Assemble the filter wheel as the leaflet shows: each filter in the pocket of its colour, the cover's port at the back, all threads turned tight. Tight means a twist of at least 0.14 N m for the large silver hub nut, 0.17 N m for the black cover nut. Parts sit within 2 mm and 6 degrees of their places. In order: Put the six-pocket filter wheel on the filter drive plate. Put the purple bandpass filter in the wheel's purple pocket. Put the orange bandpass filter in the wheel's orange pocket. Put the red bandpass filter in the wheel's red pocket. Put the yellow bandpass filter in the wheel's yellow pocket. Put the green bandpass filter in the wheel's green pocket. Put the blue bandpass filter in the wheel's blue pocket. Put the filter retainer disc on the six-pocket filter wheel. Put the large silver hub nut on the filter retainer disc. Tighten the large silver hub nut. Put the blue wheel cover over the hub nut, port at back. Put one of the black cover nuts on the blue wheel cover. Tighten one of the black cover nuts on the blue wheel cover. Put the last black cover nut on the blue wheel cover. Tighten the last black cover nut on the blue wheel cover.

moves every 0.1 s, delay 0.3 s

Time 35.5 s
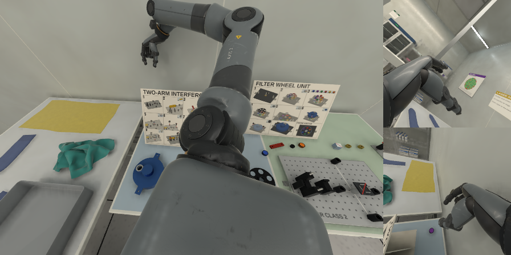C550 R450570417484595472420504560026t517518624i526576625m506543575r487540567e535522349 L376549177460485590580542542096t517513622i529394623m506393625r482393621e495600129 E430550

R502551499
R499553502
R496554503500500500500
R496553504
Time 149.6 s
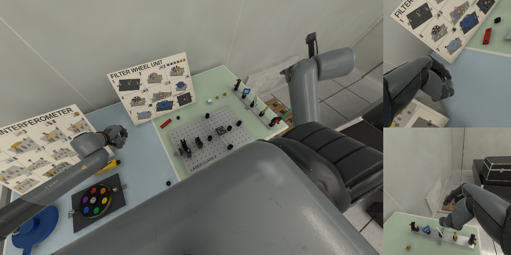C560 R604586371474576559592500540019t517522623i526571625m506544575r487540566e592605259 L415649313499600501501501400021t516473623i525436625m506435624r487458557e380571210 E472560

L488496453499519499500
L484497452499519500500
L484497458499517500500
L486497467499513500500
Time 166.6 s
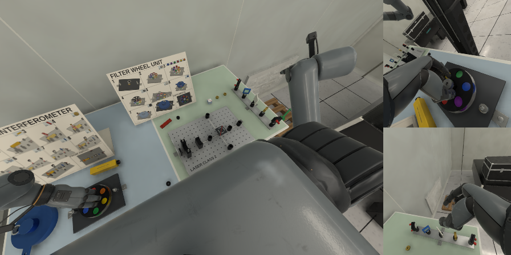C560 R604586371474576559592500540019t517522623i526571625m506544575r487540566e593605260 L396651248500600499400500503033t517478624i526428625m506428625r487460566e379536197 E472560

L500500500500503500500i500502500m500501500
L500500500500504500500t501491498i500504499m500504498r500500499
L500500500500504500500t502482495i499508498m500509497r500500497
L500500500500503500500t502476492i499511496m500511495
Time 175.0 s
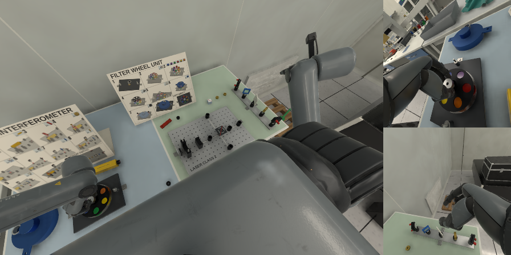C560 R604586371474576559592500540019t517522623i526571625m506544575r487540566e592605259 L396651249500600500544500590027t517475623i526431624m506431624r487458557e375546214 E472560

L500499500500448499500i500499500m500498500r500501505
L500500499500448499500r500502506
L500500499501448499500r500501506
L500500499501449499500
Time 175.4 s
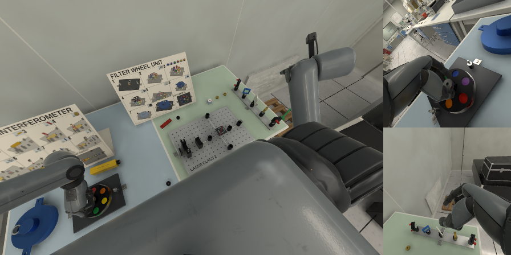C560 R604586371474576559592500540019t517522623i526571625m506544575r487540566e593605259 L395651249499600500468500595031t517477623i526429624m506430624r487459559e376543210 E472560

L500499499501449499500e505486477
L500499500500452499500
L499500501500469500500
Lr500500501
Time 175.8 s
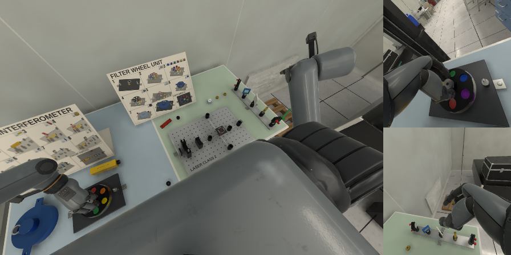C560 R604586371474576559592500540019t517522623i526571625m506544575r487540566e593605260 L396651249500600500411500545033t517478623i526429624m506428624r487460566e377539201 E472560

hold
L500500500
hold
hold
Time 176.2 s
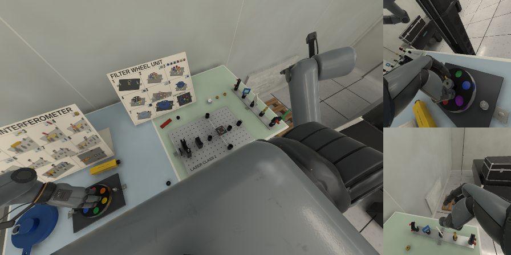C560 R604586371474576559592500540019t517522623i526571625m506544575r487540566e593605260 L396651249499600500400499509033t517478623i526429624m506428624r487460566e378537198 E472560

L501500499
hold
L501500500
hold
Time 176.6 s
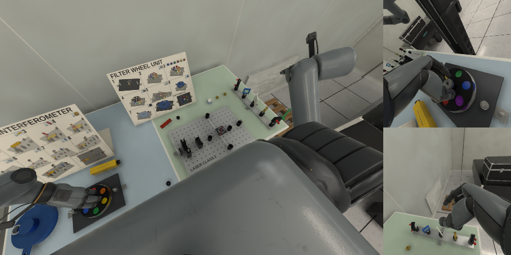C560 R604586371474576559592500540019t517522623i526571625m506544575r487540566e593605260 L396651248500600500400500509033t517478623i526429624m506428624r487460567e378537198 E472560

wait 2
L499500500500501500500t500496500i500504500m500505500
L499501500500503500500
L500501500500504500500t500496500i500504500m500505500
L500500500500503500500t500496500i500504500m500504500
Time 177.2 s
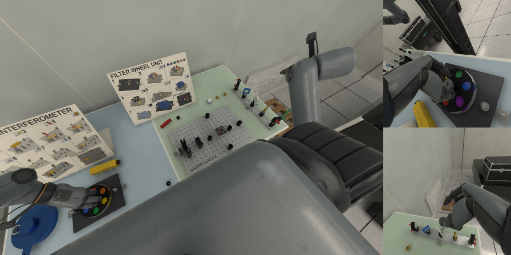C560 R604586371474576559592500540019t517522623i526571625m506544575r487540566e593605260 L396651248500600500401500510032t517478623i526429624m506429624r487460567e378537198 E472560

L500500500500503500500t500499500i500499500m500501500
L500500500500504500500t500492498i500503499m500503498r500499498
L500500500500504500500t501485496i500506498m500506497r500500497
L500500500500506500500t501483495i499507498m500508497
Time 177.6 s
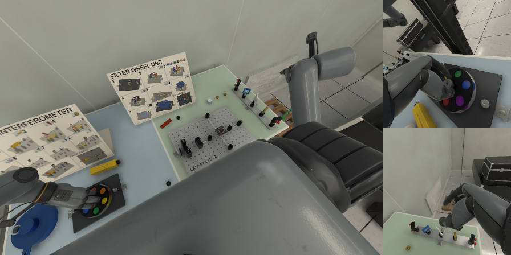C560 R604586371474576559592500540019t517522623i526571625m506544575r487540566e593605259 L396651248500600500401500515024t517474624i525434624m506434625r487460567e378537198 E472560

L501499500500523500500t501482495i499508498m500509497r500500497
L501499500500542500500r500500497
L501499501499550500500t501481495i499508498m500510497r500500497e495511526
L501499501499552501500t501479494i499508498r500500497
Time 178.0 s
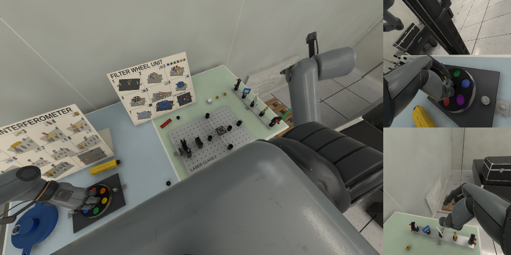C560 R604586371474576559592500540019t517522623i526571625m506544575r487540566e593605260 L396651249500600500405500533021t517472623i525435624m506434624r487460564e377539201 E472560

L501500501500552501500t502478493i499509498m500511496r500500497
L501500500500552500500t501481494i499509498m500510496
Re501500500 L501500500499552500500t501483495i499507498r500499498e499505514
L501500500499552501500t501484495m500508497r500499498
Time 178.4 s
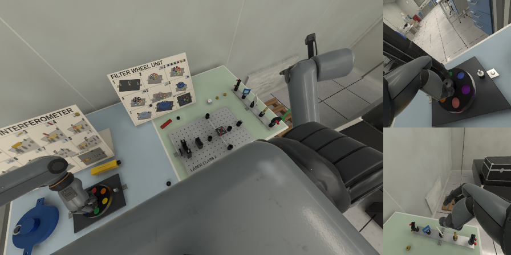C560 R604587371474577559592500540019t517522623i526571625m506544575r487540566e592605259 L395652249500600500455500589020t517471623i525435624m506434624r487460560e376544210 E472560

L501500500500551501500t500486496i500505498
L501500500500548501500t500487497i500505499m500507498r500499499
L501500499500530501500t500488497
L501500499500511500500r500498499
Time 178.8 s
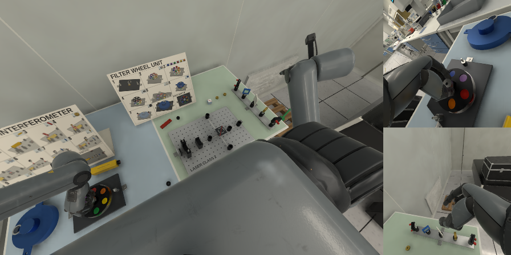C560 R604587371474577559592500540019t517522623i526571625m506544575r487540566e592605259 L395652249500600500530500595020t517472623i525435624m506435624r487459557e375546214 E472560

hold
Lt500489497i500504499m500506498
Lt500492498i500503499m500505498
L501500499500501500500t500497500i500501500m500502500
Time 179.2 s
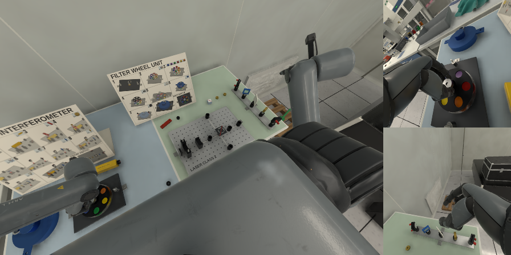C560 R604587371474576559592500540019t517522623i526571625m506544575r487540566e593605259 L396652249500600500555500583021t517472623i525435624m506434625r486457556e376547213 E472560

L500500499500502500500t500501500i500499500m500499500
L500500499500502500500t500501500i500499500
Lt500501500i500498500m500498500
L500500500500499500500t500502500i500497500m500497500
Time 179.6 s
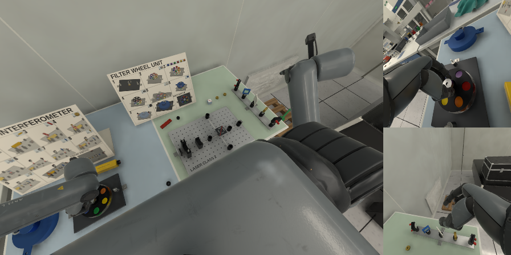C560 R604587371474576559592500540019t517522623i526571625m506544575r487540566e593605259 L396652249500600500556500583023t517474624i525434625m506434625r486457556e376547213 E472560

L500500500500494500500t499504500i500495500m500495500r500501502
L500500500500475500500t499504500r500501505
L499500499501455500500r500501505e499495502
L499499500501446500500t500501500r500501505
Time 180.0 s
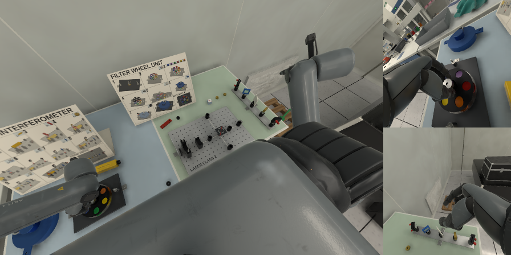C560 R604587371474576559592500540019t517522623i526571625m506544575r487540566e592605259 L396652249500600500554500584029t517476624i526431624m506431625r486457557e375547213 E472560

L499499500500445499500i500499500r500501505
L500499499500444499500r500501504
L500500499500444499500r500501503
L500500499501444499500r500501502e502490483
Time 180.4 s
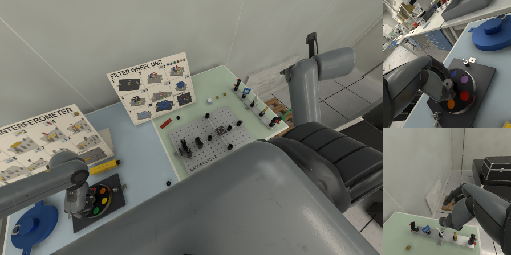C560 R604586371474576559592500540019t517522623i526571625m506544575r487540566e593604259 L396651248499600500483500599034t517479624i526428625m506428625r487459563e375544212 E472560

L500499500501444499500
L500499500501444499500
L500500500500448499500
L499500499500467500500
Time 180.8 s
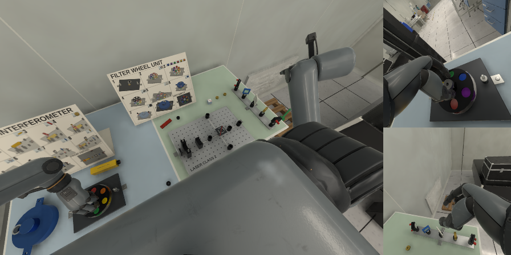C560 R604587371474576559592500540019t517522623i526571625m506544575r487540566e593605259 L396652249500600500415500553034t517479624i526428625m506428625r487460566e376541204 E472560

hold
hold
L499500501
Lt500496500i500502500m500503500
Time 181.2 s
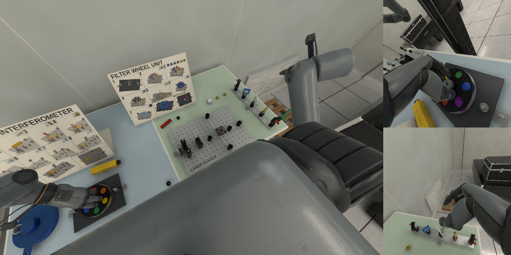C560 R604587371474576559592500540019t517522623i526571625m506544575r487540566e592605259 L396652248500600500400500506034t517479624i526428625m506428625r487460567e378537197 E472560

L500500500500501500500t500494500i500504500m500505500
L500500500500503500500i500504500m500505500
L500499500500504500500t500495500i500504500m500505500
L500500501500503500500i500505500
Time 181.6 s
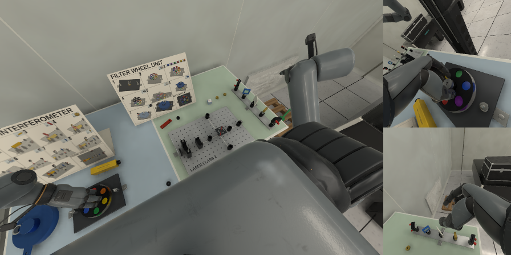C560 R604587371474576559592500540019t517522623i526571625m506544575r487540566e592605259 L396652248500600500400500507029t517476624i526429625m506431625r487460567e378537197 E472560

L500500501500503500500t500494498i500502499m500504498r500500499
L500500500500504500500t501488497i500504499m500505498r500500497
L500500500500504500500t501486496i500505498m500506497
L500499500500507500500t501488497m500505498r500500497
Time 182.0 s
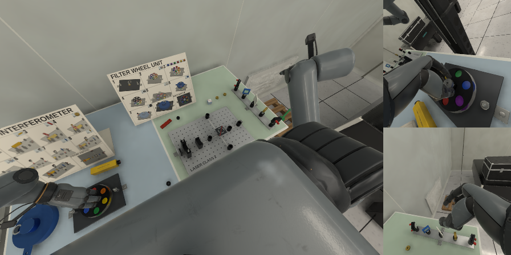C560 R604587371474576559592500540019t517522623i526571625m506544575r487540566e592605259 L396652249500600500401500512023t517473624i525433625m506434625r487460566e378538198 E472560

L500499500500523500500t501487497i499506499m500507498r500500497
L500499500500541500500r500500497e495510522
Re500503502 L500500500500550500500r500500497
L500500500500552501500t500486496i499507498r500500497e497509522
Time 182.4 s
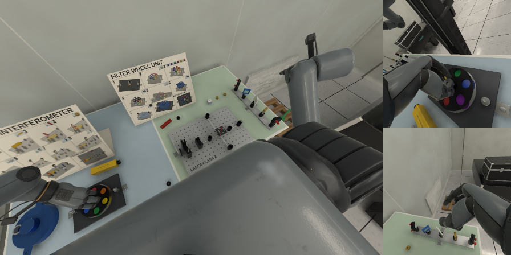C560 R604587371474576559592500540019t517522623i526571625m506544575r487540566e593605259 L396652249500600500405500530021t517472623i525433624m506434624r487460563e377540200 E472560

L500499500499552501500
L500500500499551501500
L500500500500551501500t501488497i500506499r500499498
L500500500500551501500t501489497i500505499m500506498e499503511
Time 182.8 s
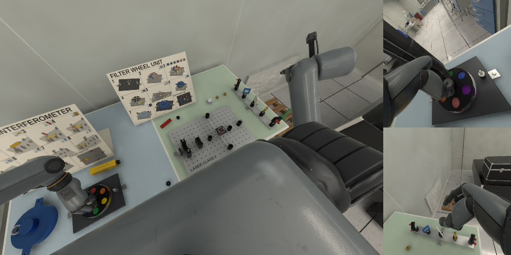C560 R604586371474576559592500540019t517522623i526571625m506544575r487540566e593604260 L395651249500600500452500588021t517471624i525434624m506434625r487460559e376543210 E472560

L500500500500551501500r500499499
L500500500500547501500t501489497i500504499r500498499
L500500500500530501500t501490497m500505498
hold
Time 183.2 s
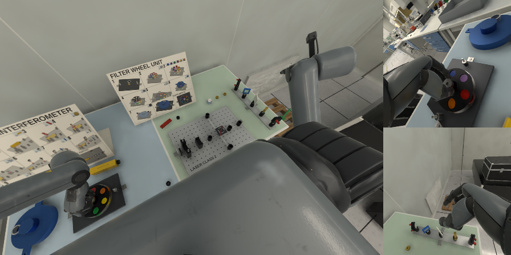C560 R604586371474576559592500540019t517522623i526571625m506544575r487540566e592605259 L395651249500600500528500596021t517472624i525434624m506435625r487459557e375545214 E472560

L499500500500501500500t500492498i500503499m500504498
Lt500491498
Lt500488497i500504499m500505498
Lt500490498m500505499
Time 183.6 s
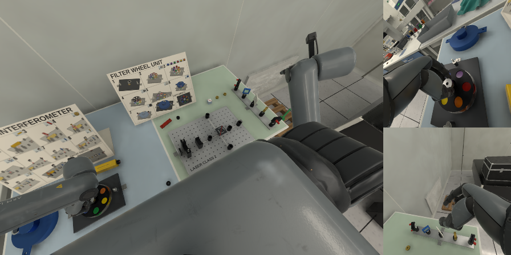C560 R604586371474576559592500540019t517522623i526571625m506544575r487540566e592605260 L396651249500600500552500585022t517472623i525434624m506435624r486457556e375546214 E472560

L500499500500501500500t500497500i500501500m500502500
L500499500500503500500t500501500i500499500m500499500
Lt500502500i500499500
Lt500502500i500498500m500498500
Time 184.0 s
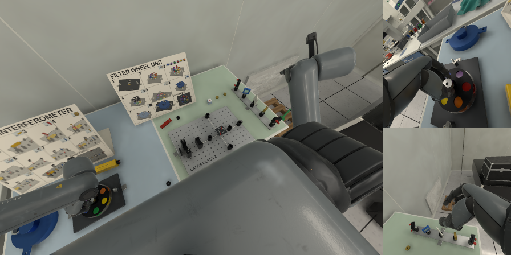C560 R604586371474576559592500540019t517522623i526571625m506544575r487540566e592605260 L396651249500600500553500585022t517472624i525433624m506434625r486457556e375546214 E472560

L500500500500499500500t501502500i500497500m500498500
L499500500500494500500t501504500i500496500m500496500
L499500500500475500500t500503500i500498500
L500500499500455500500i500499500m500497500r500501503
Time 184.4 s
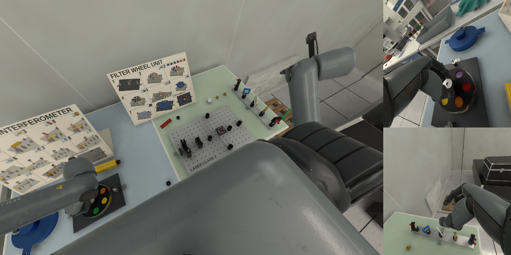C560 R604586371474576559592500540019t517522623i526571625m506544575r487540566e592605260 L396651249500600500554500584027t517475624i526431625m506432625r486457556e375546214 E472560

L500500499500446499500t500501500r500502506
L500500499501445499500i500499500r500503507
L500500499501444499500r500501506e501491488
L500500499500444499500r500500504
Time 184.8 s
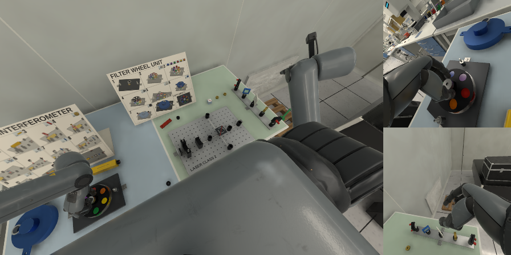C560 R604586371474576559592500540019t517522623i526571625m506544575r487540566e592605259 L395651249500600500500500600033t517478624i526429624m506428625r487458559e375545213 E472560

L500499500500445499500r500500503
L500500499501445499500
L500500499501444499500
L500499499500447499500
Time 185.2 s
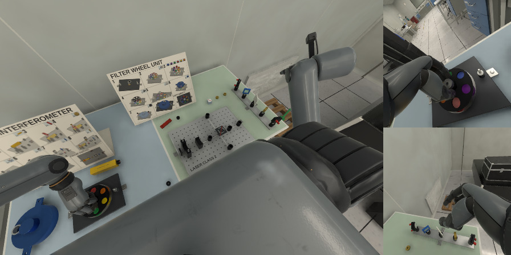C560 R604586371474576559592500540019t517522623i526571625m506544575r487540566e592605259 L396651249499600500426500567034t517478624i526428625m506428625r487460566e376542206 E472560

L500499500500467500500
hold
hold
hold
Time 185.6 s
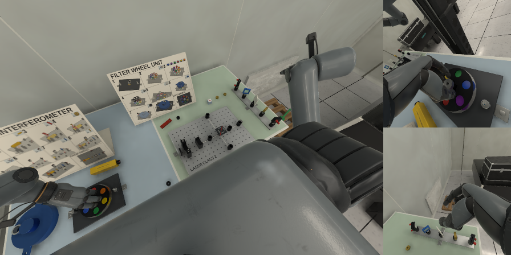C560 R604586371474576559592500540019t517522623i526571625m506544575r487540566e592605260 L396651249499600499400499504034t517478624i526428625m506428625r487460566e378537197 E472560

hold
hold
L500500498501501500500t500495500i500504500m500506500
L500500498500503500500
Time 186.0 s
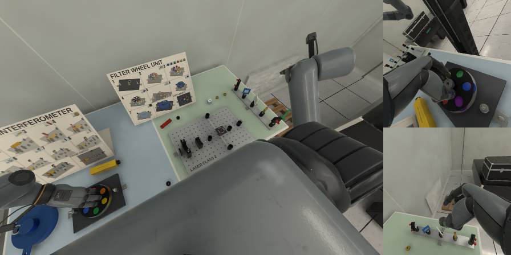C560 R604586371474577559592500540019t517522623i526571625m506544575r487540566e592605259 L396651249500600499400500503034t517478624i526428625m506428625r487460566e379537196 E472560

L500500499500503500500t500495500i500505500m500506500
L500500500500503500500t500496500i500505500
L499500500500504500500t500496499i500501500m500503499
L499500500500504500500t501487496i500505499m500508497r500499498
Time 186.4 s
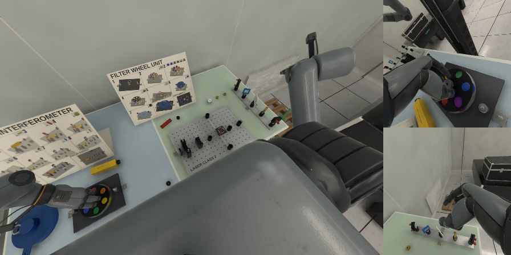C560 R604586371474576559592500540019t517522623i526571625m506544575r487540566e592605259 L396651248500600500400500506025t517474624i525432625m506433625r487460566e378537196 E472560

L500500500500503500500t502479493i499508497m500512495r500500497
L500500500500506500500t501483495i499507498m500511496e498501508
L500500500500524500500t501483495i499507498m500512496r500500497
L500500501500542500500t500487497i500505499m500510497r500500497
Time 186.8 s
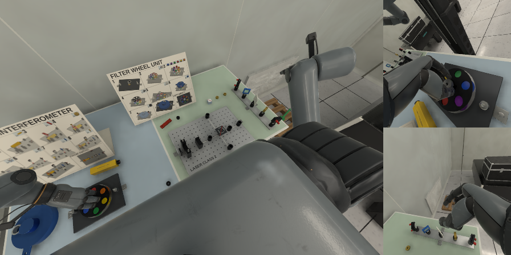C560 R604586371474576559592500540019t517522623i526571625m506544575r487540566e592605259 L395651248500600500401500511020t518471623i525435624m506434625r487459565e378538197 E472560

L500500501499549500500t500489497i500503499m500509497
L500500501499551501500t500488497i500504499r500500497
Re501500500 L500500500500552501500e497508522
L501500500500552501500r500499497
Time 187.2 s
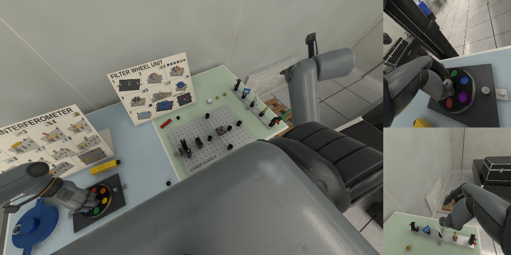C560 R604586371474576559592500540019t517522623i526571625m506544575r487540566e592605259 L395652248500600500420500560020t518472623i525436624m506434625r487460561e376541204 E472560

L501500500499552501500t499488497i500503499m500508497
L501500500499552501500t499489497r500499498
L501500500500551501500i500502499m500507497r500499499
L501500500500547500500r500499499
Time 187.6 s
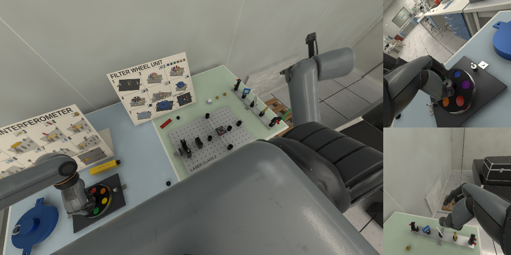C560 R604586371474576559592500540019t517522623i526571625m506544575r487540566e593605259 L395651249500600500485500599020t518472623i525436624m506435625r487459558e375545212 E472560

L502500499500530500500t500489497i500502500r500499499e500501502
L501500499500511501500
Lt499487496i500503499m500508497
Lt499490497i500502499m500507497
